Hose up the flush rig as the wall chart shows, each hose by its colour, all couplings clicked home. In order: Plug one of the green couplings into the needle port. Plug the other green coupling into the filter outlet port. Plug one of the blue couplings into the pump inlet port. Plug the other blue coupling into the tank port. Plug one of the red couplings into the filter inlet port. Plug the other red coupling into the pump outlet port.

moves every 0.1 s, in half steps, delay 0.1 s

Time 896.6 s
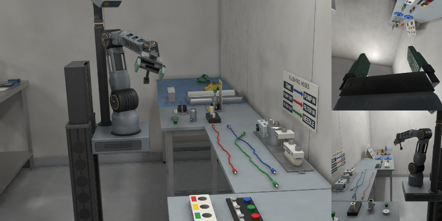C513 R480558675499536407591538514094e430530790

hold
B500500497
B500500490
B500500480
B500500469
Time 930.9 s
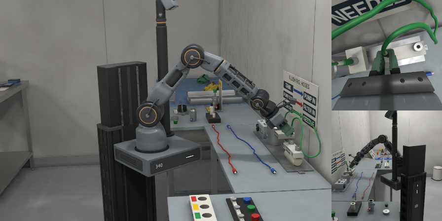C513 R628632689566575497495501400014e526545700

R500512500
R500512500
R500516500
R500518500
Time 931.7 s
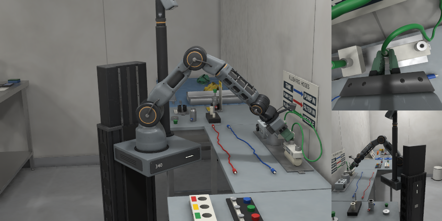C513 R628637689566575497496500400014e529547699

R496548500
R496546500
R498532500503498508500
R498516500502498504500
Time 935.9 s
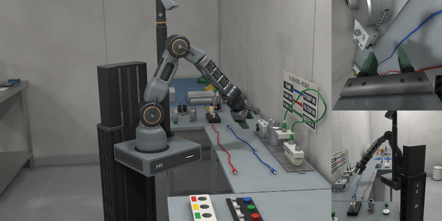C513 R591634750544580542450560437051e509535716

R473504613524514524500
R475506613525514526500
R477508613523512528500
R481508612523512528500
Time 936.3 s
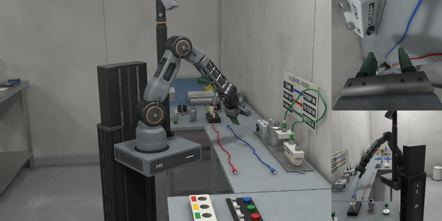C513 R585635774534579551433559454054e512538724

R484510608521512530500
R486512604521512530500
R488514600519512532500
R491514593517512532500
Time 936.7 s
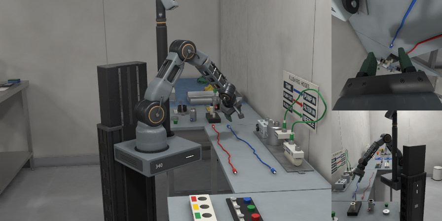C513 R582637797522576561418548469054e517544733

R494516583517510534500
R497518575515510535500
R500520566513510535500
R502522558511510535500
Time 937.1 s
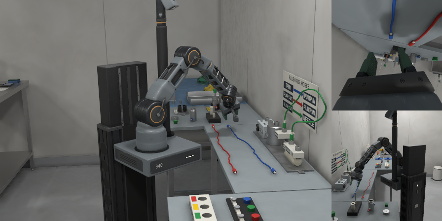C513 R580641815508573568406528481054e523553742

R502522546509508535500
R505522536507508531500
R506520523504506524500
R505516514502502518500
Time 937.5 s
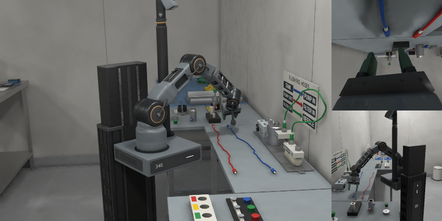C513 R581646824495569572401505488054e529563746

R505508506
hold
hold
hold
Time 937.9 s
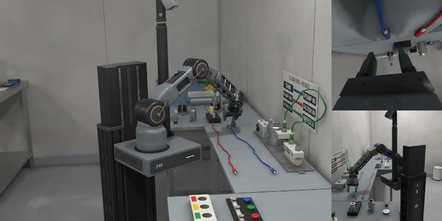C513 R582647825491569572401499488054e530565747

R496508500500500500480
R492520501
R490530501500498498500
R492534501
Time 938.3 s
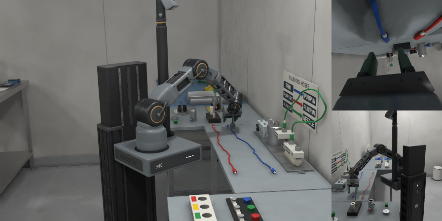C513 R580651826491569572401500488043e531566748

R496534498500498500500
R500530498500498500500
R500522498
R500516500
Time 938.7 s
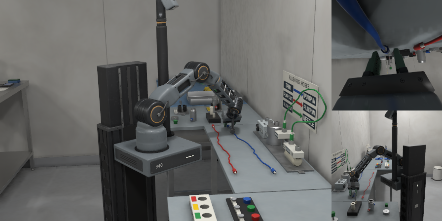C513 R580657825490569572401500486034e532570749

R500508500
hold
R500504500500500500466
hold
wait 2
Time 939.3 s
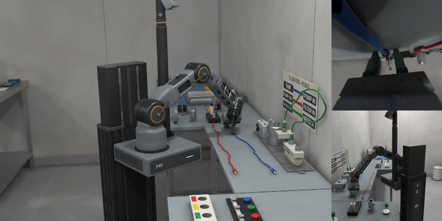C513 R580658825490568572401500486034e532570749

hold
hold
hold
hold
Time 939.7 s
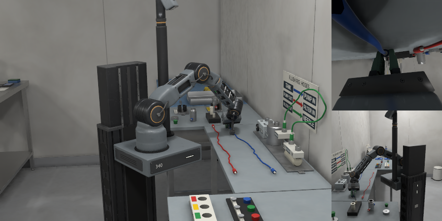C513 R579658825490569572401500486014e532570749

hold
hold
R502486500499500494500
R500470498499498486500
R499456494498492476500
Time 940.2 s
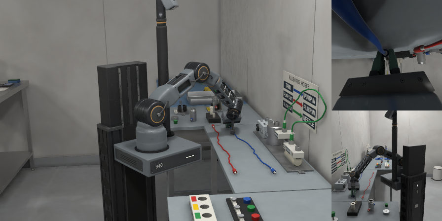C513 R580655825493569572401505486014e531567749

R501456490495490470500
R507458487493488467500
R508460483493486465500
R510462481491486465500
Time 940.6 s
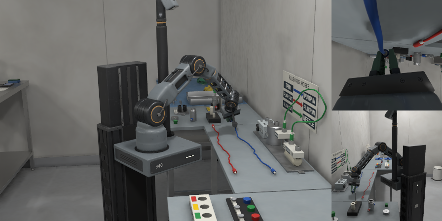C513 R581646823504573568407527476014e526559746

R512464479489486467500
R514466477489486467500
R517466472489484467500
R519468470487484467500
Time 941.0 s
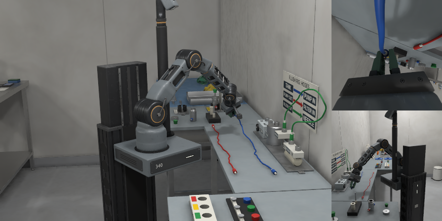C513 R584639818515576563419547464014e522552742

R521472468485484467500
R523474468483484470500
R527474465483484470500
R529476463483484471500
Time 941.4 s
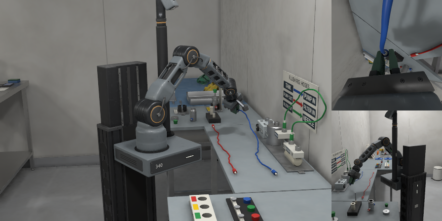C513 R589633811526578557437558448014e519548739

R529478463481484472500
R531482465481482472500
R533482465481482472500
R533484463479482472500
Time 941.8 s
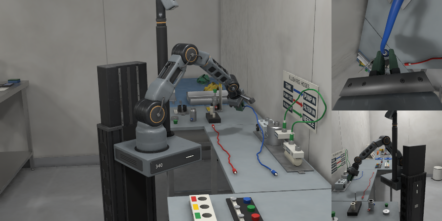C513 R595629803535579550458561433014e518546736

R533486465477482474500
R535490466477484474500
R537492466477484474500
R537494468478482476500
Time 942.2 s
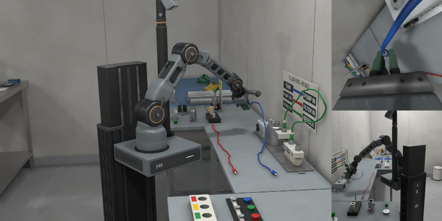C513 R603627795544579542479555419014e519545734

R537494472476482476500
R538498474474484476500
R536500476474484476500
R536502478474484478500
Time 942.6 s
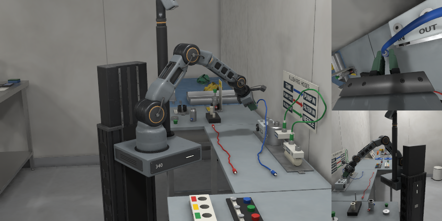C513 R611626790553578533498540408014e521546734

R538502482474484478500
R539504486472484481500
R535506489470484481500
R533508493470486483500
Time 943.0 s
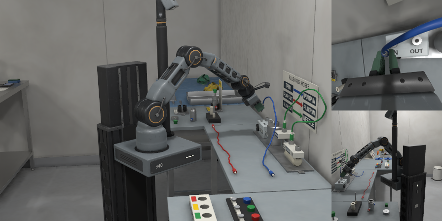C513 R619627786560576524514520403014e524550735

R532508497472488485500
R524508500477490488500
R516504500485494491500
R508502499492496497500
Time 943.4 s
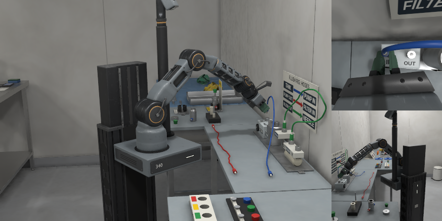C513 R624629786565574516522502403014e527554738

hold
R500500500500500500500
hold
hold
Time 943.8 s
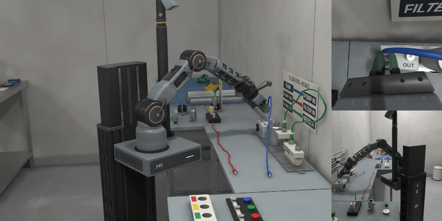C513 R624629786566574516523500403014e527554738

hold
R498506498498500498500
R494512497
R494518499
R498518498498500500500
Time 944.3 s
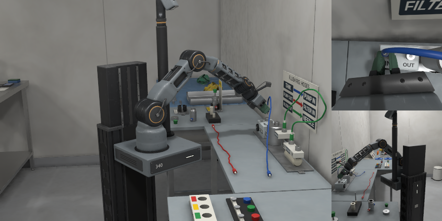C513 R624630786566573515523499403014e527554738

R500516498
R500512498
R500510498
R500510500
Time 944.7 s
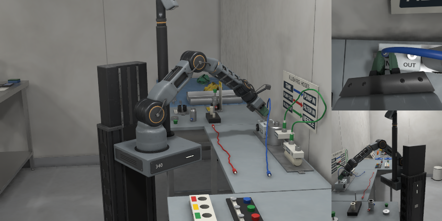C513 R624634785566574515523499403014e528555739

R500514500
R498518500
R498528500498500502500
R498540500497500506500
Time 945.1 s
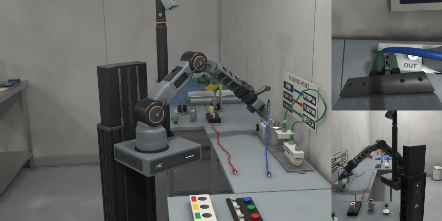C513 R624635786567573515523499403014e529556739

R498548498497500508500
R498556498497500512500
R498558498
R498546498
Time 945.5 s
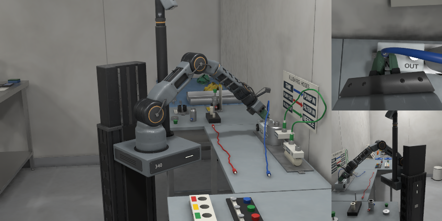C513 R624637786566573515523499403014e529558740

R498532498497500506500
R498516498496500502500
R500504498498500500500
R500496498498500498500
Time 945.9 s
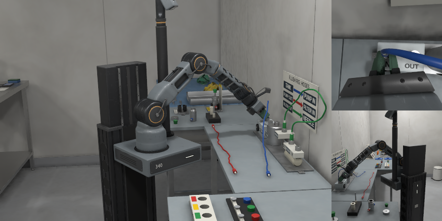C513 R624637786567573515523499403014e529557739

hold
hold
hold
R498494500500500500522
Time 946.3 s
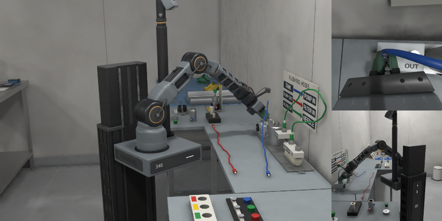C513 R624637786567573515523499403014e529557739

hold
hold
R498496500500500498500
hold
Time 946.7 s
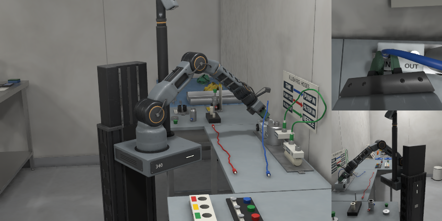C513 R624637786567573515523499403028e528556739

hold
hold
R500500498
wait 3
R481496492496500500500
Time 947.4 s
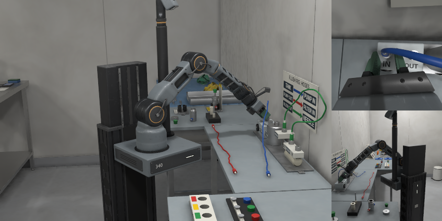C513 R624637786567572515523499403036e529556739

R464494481492498499500
R455492470480496500500
R454494458470496501500
R455494448464494501500
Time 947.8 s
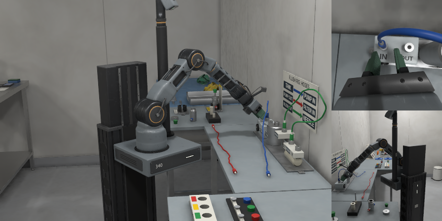C513 R616636781567574509525489404036e523550737

R456494440462492504500
R461494429462492506500
R464496421463492508503
R465496413465492509500
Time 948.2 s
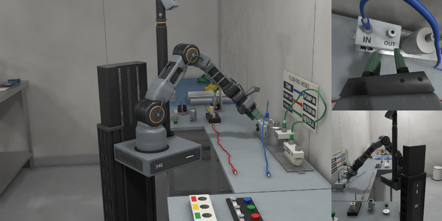C513 R607634767565576492531465412036e518544733

R467496407465492511505
R470498400465492513500
R474498396465492515508
R475500390468492517500
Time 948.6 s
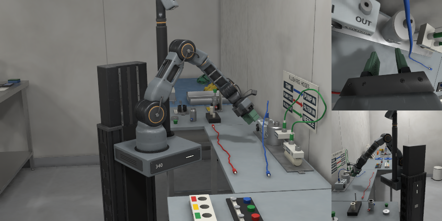C513 R600634747559577477541447425044e514539726

R477500388468492517504
R481500387470492519500
R485500389470490519504
R485504389472490521500
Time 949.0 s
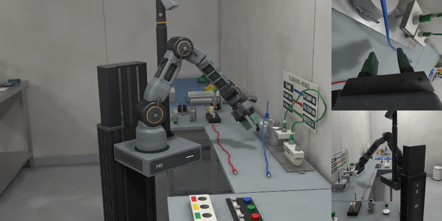C513 R595633724551578463553438442052e512537719

R487504389472492521500
R489504389472492523500
R491506390474492525504
R494510392474492527500
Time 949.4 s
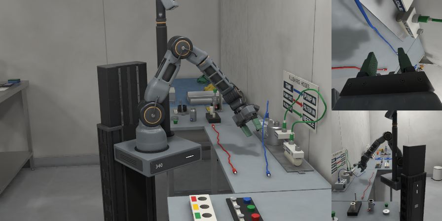C513 R593634700541577451567438459056e513536713

R496510394474492527500
R496510398477492528500
R499512404479494530500
R501514411479494530500
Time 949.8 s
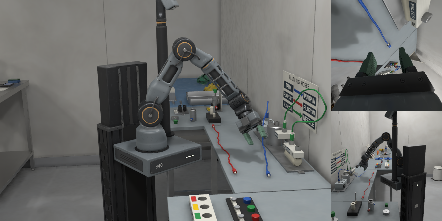C513 R591637678528575440581448473056e518539706

R502516417481494530500
R503516425483494532500
R503518431485494534500
R506520441487494533500
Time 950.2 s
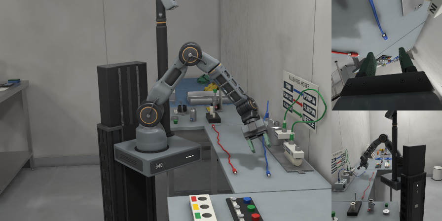C513 R591640661514572432593466483056e526545701

R507522449487496535500
R506522459489496533500
R507520467493496531500
R506518477496498524500
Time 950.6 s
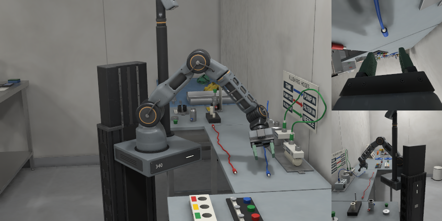C513 R593645651498568427599489488056e534553697

R505516485498498516500
R503508494
R502502498498500502500
hold
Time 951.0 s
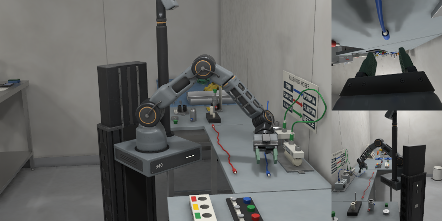C513 R594647648492567426599500489056e537556696

R500500502
hold
hold
R504508496500500500478
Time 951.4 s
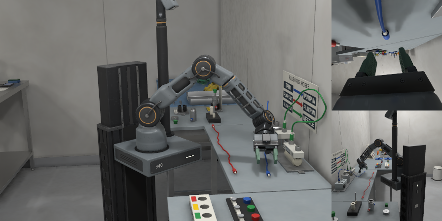C513 R594647648492566426599500489056e537556696

R505518491502498500500
R505528489
R503532494
R502534496
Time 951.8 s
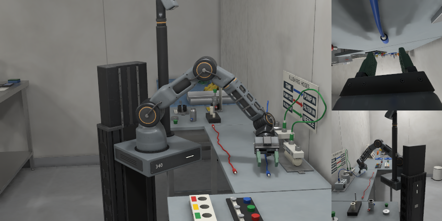C513 R594652646492567426599500489053e539559695

R502530498
R500524500
R500516500
R500510500
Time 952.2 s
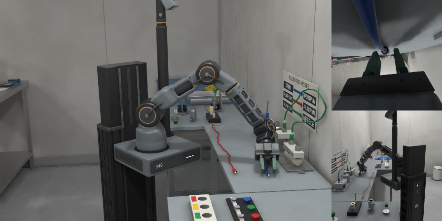C513 R595658646492567426599500489034e541563694

hold
hold
R500502500500500500466
hold
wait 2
